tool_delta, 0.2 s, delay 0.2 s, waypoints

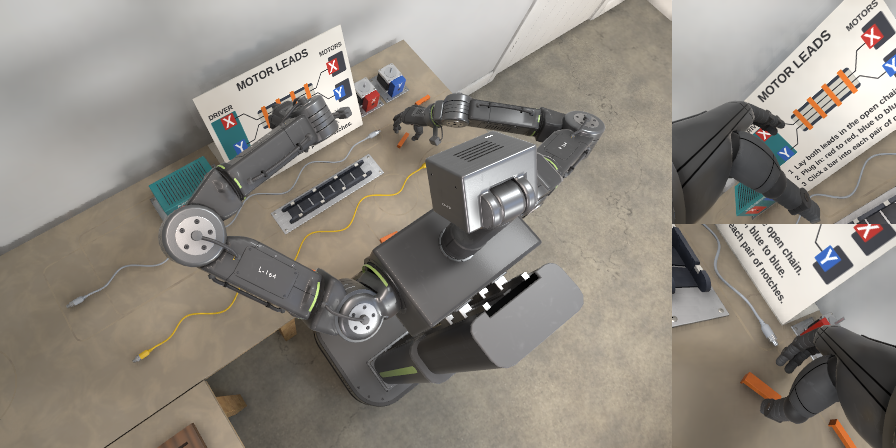R 274 1085 688, 0 100 0, -84 0 54, 39, tips 13 14 104, 20 66 105, 5 65 105, -9 34 56, -18 33 50. L -41 846 530, 0 100 0, 58 0 -81, 81, tips 13 11 103, 20 -89 104, 5 -90 105, -9 -34 56, -18 -33 50. Base. Camera 1133, 6 94 35, 100 -6 0

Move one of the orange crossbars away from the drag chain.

R501501502500500500499t500500500i500500500m500499500r500500500l500499500 L500500500500500500500t500500500i500500500m500500500r500500500l500500500 B500500500
